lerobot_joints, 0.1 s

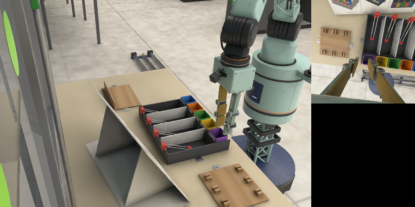R joints -37 34 108 0 37 37, 614 434 121, 0 1 -100, 0 -100 -1, 41. Torso joints 122. Camera 1158 1164 754, -30 -79 -53, -94 35 1
{"j1.pos": -36.6, "j2.pos": 34.1, "j3.pos": 108.0, "j4.pos": 0.1, "j5.pos": 37.5, "j6.pos": 36.7, "grip.pos": 23, "t1.pos": 122.5}

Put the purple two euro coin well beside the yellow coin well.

{"j1.pos": -36.6, "j2.pos": 31.6, "j3.pos": 106.1, "j4.pos": -0.1, "j5.pos": 42.4, "j6.pos": 36.9, "grip.pos": 46, "t1.pos": 122.5}
